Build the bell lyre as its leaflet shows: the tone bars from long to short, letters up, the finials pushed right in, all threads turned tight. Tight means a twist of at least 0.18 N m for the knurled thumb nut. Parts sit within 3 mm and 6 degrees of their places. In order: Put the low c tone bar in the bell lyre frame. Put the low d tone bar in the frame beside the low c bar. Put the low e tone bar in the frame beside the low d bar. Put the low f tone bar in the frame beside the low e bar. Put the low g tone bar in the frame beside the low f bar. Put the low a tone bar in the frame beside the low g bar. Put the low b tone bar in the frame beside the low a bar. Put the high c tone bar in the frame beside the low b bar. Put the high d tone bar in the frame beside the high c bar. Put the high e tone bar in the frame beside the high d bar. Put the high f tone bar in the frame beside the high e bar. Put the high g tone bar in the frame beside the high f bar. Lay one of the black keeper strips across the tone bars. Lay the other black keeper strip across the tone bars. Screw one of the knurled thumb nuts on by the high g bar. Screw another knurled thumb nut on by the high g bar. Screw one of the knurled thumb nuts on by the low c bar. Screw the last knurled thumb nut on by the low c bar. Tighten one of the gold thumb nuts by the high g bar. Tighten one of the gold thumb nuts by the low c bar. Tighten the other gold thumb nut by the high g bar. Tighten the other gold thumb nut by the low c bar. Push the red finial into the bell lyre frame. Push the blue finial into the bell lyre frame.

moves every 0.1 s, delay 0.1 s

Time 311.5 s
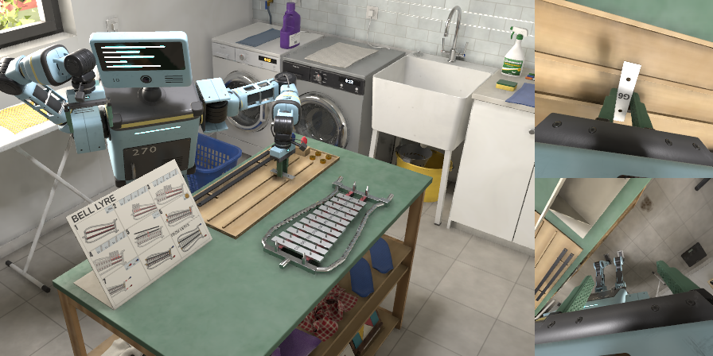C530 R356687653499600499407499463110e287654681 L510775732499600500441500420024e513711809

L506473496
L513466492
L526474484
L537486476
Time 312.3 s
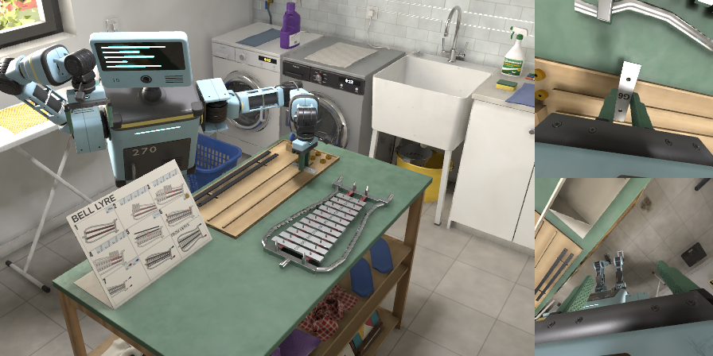C530 R356687653499600499407499463110e287654681 L535761717499600500441499419024e522716792

L545501473
L545501473e509507461
L545500472
L544500472500500498500
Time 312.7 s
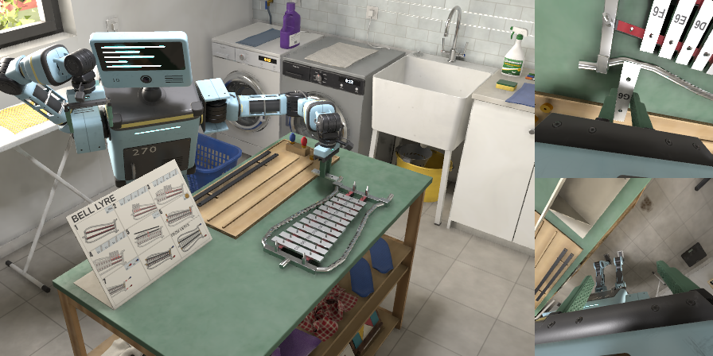C530 R356686653499600499407499463110e287654681 L552761707498600500441499419024e525719779

L543501473
L542501474
L537506477
L532511481
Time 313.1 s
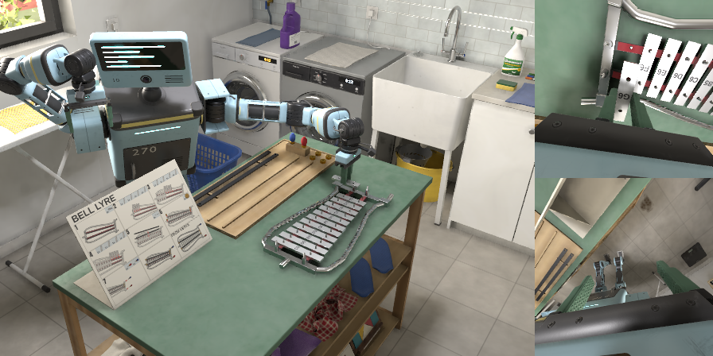C530 R356687653499600499407499463110e287654681 L572762694498600500441499419024e525720753

L522513487
L510513494
L503510499
hold
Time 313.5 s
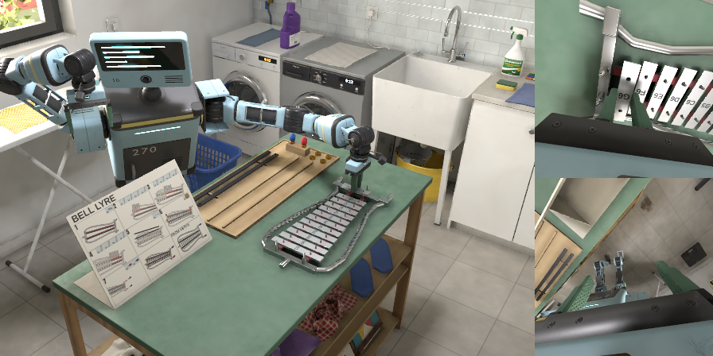C530 R356687653499600499407499463110e287654681 L578767691500600500441500419024e523721744

hold
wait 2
L501501500
L501502500
L501504500
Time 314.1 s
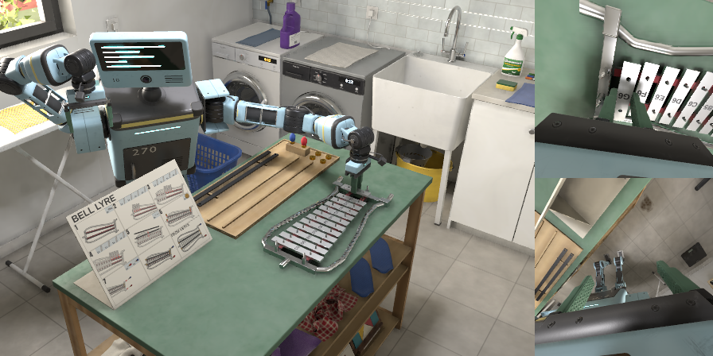C530 R356687653499600499407499463110e287654681 L578767691500600500441500419024e523721744

L500505500
L500505500
L500505501
L501506500
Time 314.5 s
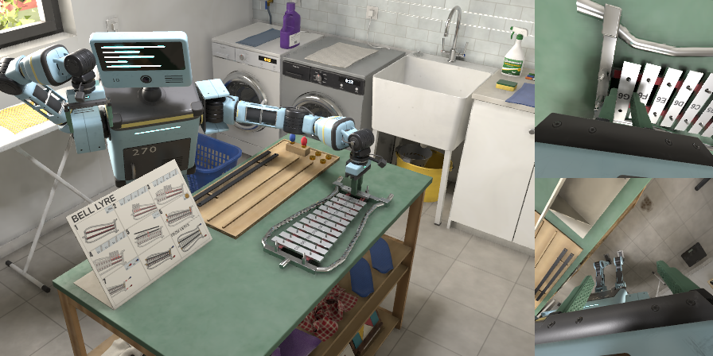C530 R356687653499600499407499463110e287654681 L578769691500600500441500419024e523722744

L501505500
L501505500
L501505500
L500505500
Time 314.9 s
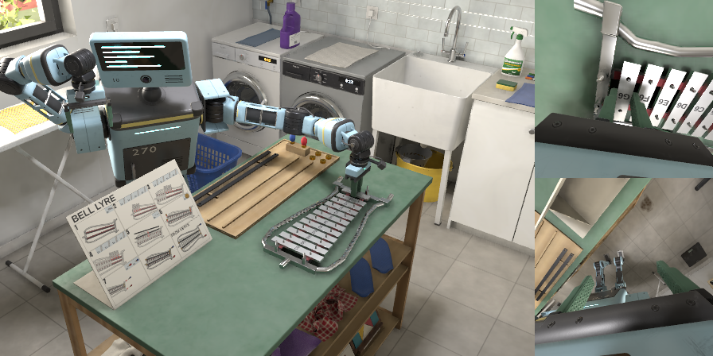C530 R356687653499600499407499463110e287654681 L578771691500600500441500419024e523723744

L500504500
hold
hold
L501500500500500500510
